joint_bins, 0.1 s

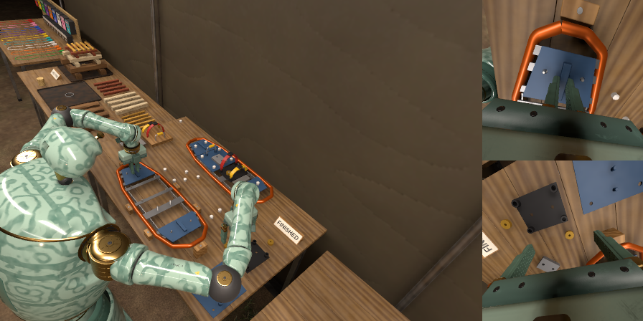R joints 102 65 -75 101 -134 128 96, 511 -372 934, 0 0 -100, -96 27 0, 110. L joints 109 52 -96 117 124 -105 0, 477 224 869, 1 1 -100, 99 -13 0, 13. Torso joints 204. Base. Camera -77 -744 1829, 64 45 -62, 65 -75 12

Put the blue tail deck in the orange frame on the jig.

128 128 128 128 128 128 128 255 128 128 128 128 128 128 129 79 128 128 128 128
